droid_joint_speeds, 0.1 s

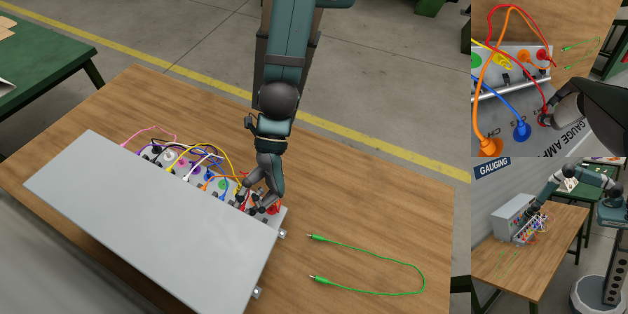R joints -10 63 83 -11 -107, 763 86 984, 78 -45 -44, 12 79 -60, 4, tips 16 34 124, 16 60 125, 7 45 63. Torso joints 829. Camera 929 135 1447, -51 -20 -83, -35 94 -1

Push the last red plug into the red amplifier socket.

[0.00, 0.00, 0.09, -0.18, -0.08, 0.99, 0.011, 0.007, -0.007, -0.002, -0.009, -0.007, 0.000, 0.000, 0.000, 0.000]
